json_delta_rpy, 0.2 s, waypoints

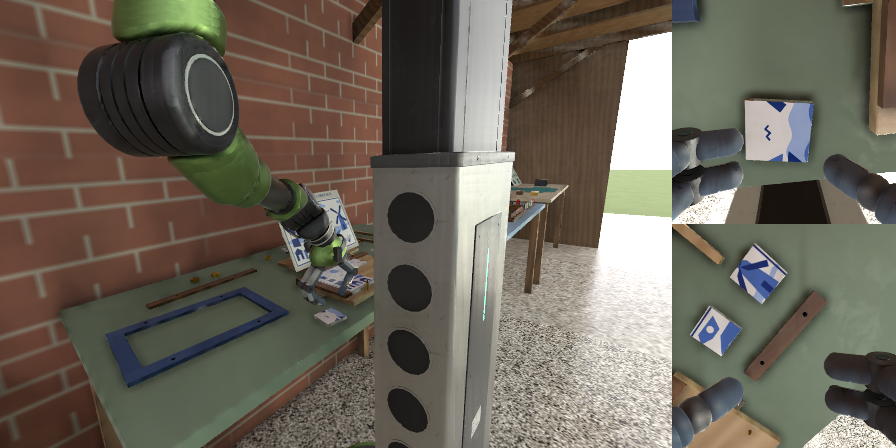R 278 -590 161, 0 0 -100, -70 -71 0, 48, tips 0 -33 130, 12 32 131, -12 32 131. L 149 -13 45, -1 0 -100, -21 -98 0, 48, tips 0 32 129, 12 -32 131, -12 -32 131. Base. Camera -294 455 358, 65 -73 -21, -75 -66 -3

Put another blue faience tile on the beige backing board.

{"right": {"position": {"x": 0.3, "y": -0.3, "z": -0.3}, "grip": 0.39, "thumb": {"thumb_x": 0.0, "thumb_y": 0.2, "thumb_z": 0.0}, "index": {"index_x": 0.0, "index_y": 0.2, "index_z": 0.0}, "middle": {"middle_x": 0.0, "middle_y": -0.1, "middle_z": 0.0}}, "left": {"position": {"x": -1.2, "y": 5.7, "z": -16.1}, "rotation": {"roll": -0.2, "pitch": -0.4, "yaw": 2.4}, "thumb": {"thumb_x": 0.0, "thumb_y": -0.1, "thumb_z": 0.0}, "index": {"index_x": 0.0, "index_y": -0.3, "index_z": -0.3}, "middle": {"middle_x": 0.0, "middle_y": 0.3, "middle_z": -0.1}}}
